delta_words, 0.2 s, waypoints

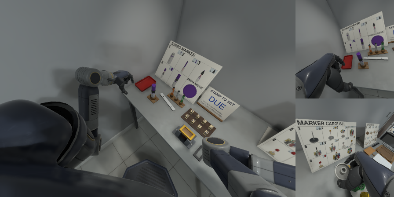R 596 474 1, 8 95 30, 96 0 -27, 34, tips 15 13 124, 16 80 126, 7 44 63, -10 42 56, -22 41 51. L -102 448 410, 26 96 8, -38 18 -91, 42, tips 15 -8 125, 15 -85 126, 7 -44 74, -10 -40 66, -21 -39 59. Base. Camera 680, 0 81 59, 100 0 0

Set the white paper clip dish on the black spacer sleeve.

R left 5 up 9 near 54 cw 7 close 14t502515499i500485498m500500500r500500500l501499501 L right 0 tipnear 1 open 1t500500500i500501500m500500499r500500499l500500499 B500501500
